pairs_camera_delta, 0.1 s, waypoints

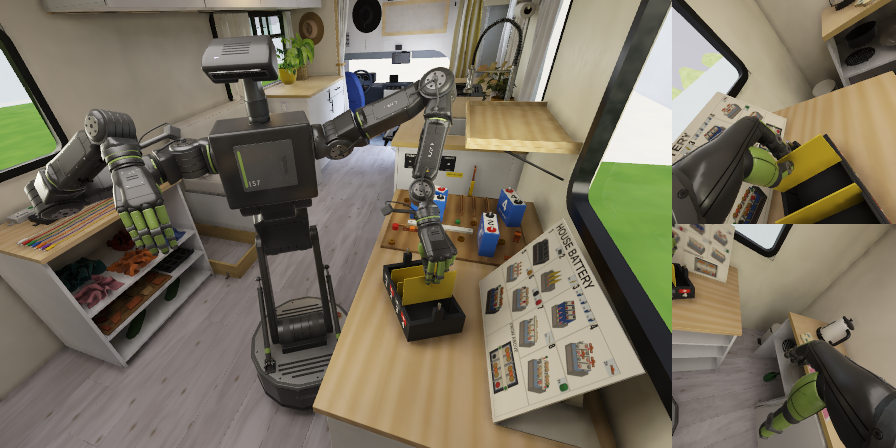R -356 16 633, 6 83 56, 56 44 -71, 96, tips 15 -12 123, 21 106 124, 4 106 125, -13 107 122, -28 104 102. L 241 139 779, 8 91 42, -15 -40 90, 0, tips 14 -39 124, 22 -50 125, 6 -50 125, -11 -43 56, -22 -42 51. Base. Camera 726, -7 -83 -56

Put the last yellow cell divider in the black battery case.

R: position x=+0 y=+0 z=+0 rotation rx=+0.0 ry=+0.0 rz=+0.0 | L: position x=+1 y=+1 z=+0 thumb thumb_x=+2 thumb_y=-21 thumb_z=-9 index index_x=-1 index_y=+10 index_z=-4 middle middle_x=-1 middle_y=+8 middle_z=-4 ring ring_x=+0 ring_y=+0 ring_z=+0 little little_x=+1 little_y=+1 little_z=+1 | base forward=+0 left=+0 turn_left=+0.0
